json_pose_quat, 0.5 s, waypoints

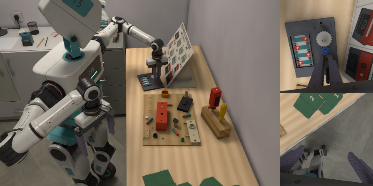R 330 -310 301, 0 0 -100, -36 -93 0, 128. L 328 480 35, 0 0 -100, 80 60 0, 12. Base. Camera 722 -875 1094, -27 72 -64, 94 34 -3
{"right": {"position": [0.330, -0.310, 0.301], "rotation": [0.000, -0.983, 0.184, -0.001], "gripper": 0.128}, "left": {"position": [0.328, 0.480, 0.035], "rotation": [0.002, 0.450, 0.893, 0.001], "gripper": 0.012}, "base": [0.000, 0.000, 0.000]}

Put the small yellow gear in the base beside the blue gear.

{"left": {"position": [0.328, 0.480, 0.030], "gripper": 0.027}}
